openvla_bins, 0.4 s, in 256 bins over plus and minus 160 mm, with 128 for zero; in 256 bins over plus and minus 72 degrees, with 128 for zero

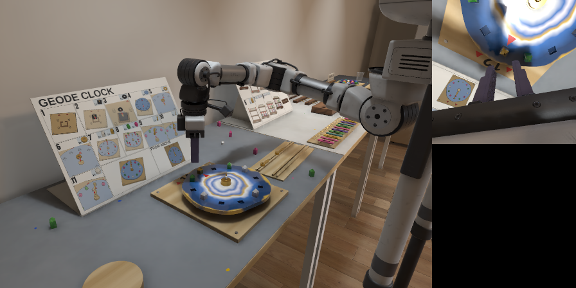R -59 31 778, -2 92 39, 9 39 -92, 28. Base. Camera 426, 1 -92 -38

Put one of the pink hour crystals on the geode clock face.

134 101 190 129 67 101 64 128 128 128
